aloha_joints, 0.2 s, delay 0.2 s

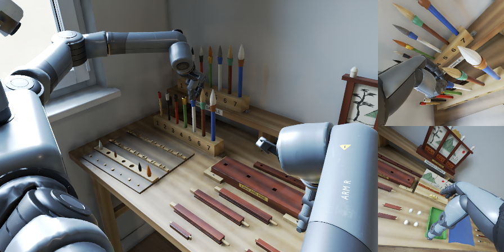R joints 40 93 -31 112 -103 63 -144, 535 -281 263, 0 0 -100, 100 0 0, 96, tips 17 -13 122, 29 106 123, 6 107 125, -18 107 121. L joints 77 77 -77 77 -119 67 -135, 658 427 218, -9 26 -96, -90 -43 -4, 6, tips 15 -36 123, 25 -60 125, 6 -57 124, -14 -42 57. Torso joints 649. Base. Camera 113 -542 711, 41 77 -49, 87 -49 -5
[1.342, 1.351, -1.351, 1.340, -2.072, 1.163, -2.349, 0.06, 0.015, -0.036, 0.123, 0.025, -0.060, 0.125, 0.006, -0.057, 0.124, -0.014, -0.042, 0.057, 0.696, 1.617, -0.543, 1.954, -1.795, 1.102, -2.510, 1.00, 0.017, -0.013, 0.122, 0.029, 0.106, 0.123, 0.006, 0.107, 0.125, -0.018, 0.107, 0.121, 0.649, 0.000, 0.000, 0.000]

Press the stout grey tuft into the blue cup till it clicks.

[1.315, 1.328, -1.364, 1.310, -2.071, 1.138, -2.352, 0.00, 0.024, -0.081, 0.095, 0.023, -0.033, 0.113, 0.006, -0.036, 0.111, -0.013, -0.042, 0.057, 0.716, 1.588, -0.551, 1.940, -1.811, 1.126, -2.510, 1.00, 0.017, -0.013, 0.122, 0.029, 0.106, 0.124, 0.006, 0.107, 0.125, -0.018, 0.107, 0.121, 0.648, 0.000, 0.000, 0.000]
